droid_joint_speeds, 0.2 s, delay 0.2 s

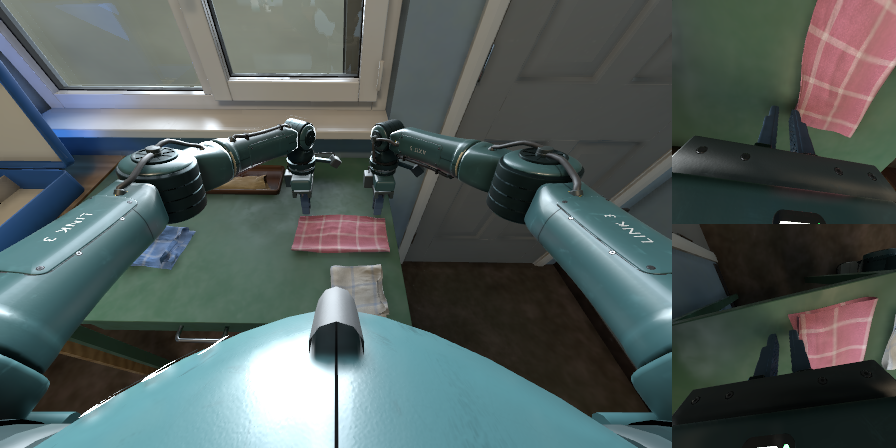R joints 79 9 -96 42 -87 83 -58, 580 -116 779, -13 0 -99, -99 -1 13, 16. L joints 78 4 -96 36 93 -83 -57, 582 85 780, -13 0 -99, -99 -1 13, 16. Torso joints 345. Base. Head 0 50. Camera 107 0 1268, 65 0 -76, 0 -100 0

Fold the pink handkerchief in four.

[0.12, 0.09, 0.03, 0.19, 0.01, 0.06, 0.21, 0.85, 0.11, 0.09, 0.05, 0.19, -0.02, -0.08, 0.10, 0.85, 0.000, 0.000, 0.000, 0.00, 0.00, 0.00]
